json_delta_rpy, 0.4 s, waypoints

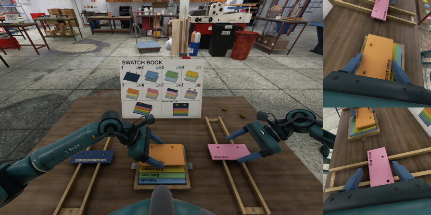R 387 -281 51, -1 72 -69, 100 1 0, 86. L 366 8 55, 0 -66 -75, -100 -1 0, 83. Base. Head 0 39. Camera 115 0 477, 77 0 -64, 0 -100 0

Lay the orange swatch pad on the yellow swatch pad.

{"right": {"position": {"x": -0.1, "y": 0.0, "z": -0.2}}, "left": {"position": {"x": 0.2, "y": 0.0, "z": -9.7}, "grip": 0.65}, "base": {"forward": -0.1, "left": 0.1, "turn_left": 0.0}}
